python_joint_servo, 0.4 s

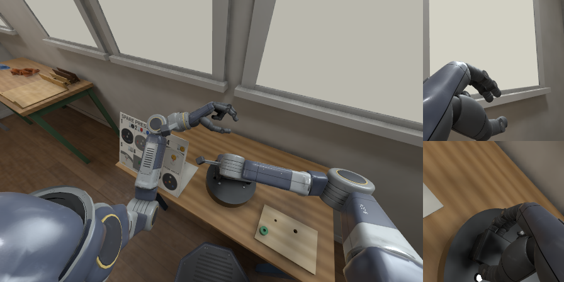R joints 13 64 -96 96 32 -76 87, 443 62 972, -10 13 -99, 99 10 -9, 48, tips 13 16 124, 23 78 125, 6 79 125, -10 43 56, -22 42 51. L joints 28 28 -23 101 99 -69 -23, 468 37 1249, -1 -92 -39, -55 33 -77, 30, tips 15 -24 125, 23 -69 125, 6 -69 125, -10 -40 66, -22 -39 60. Torso joints 697. Base. Camera 112 19 1556, 65 15 -74, 23 -97 0
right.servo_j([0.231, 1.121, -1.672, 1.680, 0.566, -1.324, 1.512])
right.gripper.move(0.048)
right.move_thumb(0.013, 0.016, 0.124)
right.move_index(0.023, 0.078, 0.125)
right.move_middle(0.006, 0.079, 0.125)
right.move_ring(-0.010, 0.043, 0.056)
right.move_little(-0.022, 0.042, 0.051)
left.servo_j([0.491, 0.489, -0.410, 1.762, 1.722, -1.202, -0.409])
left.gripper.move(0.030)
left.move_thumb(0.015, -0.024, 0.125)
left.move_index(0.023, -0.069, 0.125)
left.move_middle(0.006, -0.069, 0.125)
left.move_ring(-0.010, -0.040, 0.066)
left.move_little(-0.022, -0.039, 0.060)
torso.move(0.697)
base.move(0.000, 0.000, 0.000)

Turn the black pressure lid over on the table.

right.servo_j([0.069, 1.126, -1.681, 1.548, 0.563, -1.406, 1.518])
right.gripper.move(0.034)
right.move_thumb(0.016, 0.051, 0.114)
right.move_index(0.022, 0.059, 0.121)
right.move_middle(0.005, 0.060, 0.120)
right.move_ring(-0.011, 0.043, 0.056)
right.move_little(-0.021, 0.041, 0.052)
left.servo_j([0.491, 0.486, -0.410, 1.762, 1.722, -1.202, -0.412])
left.move_ring(-0.010, -0.041, 0.065)
left.move_little(-0.021, -0.039, 0.060)
torso.move(0.698)
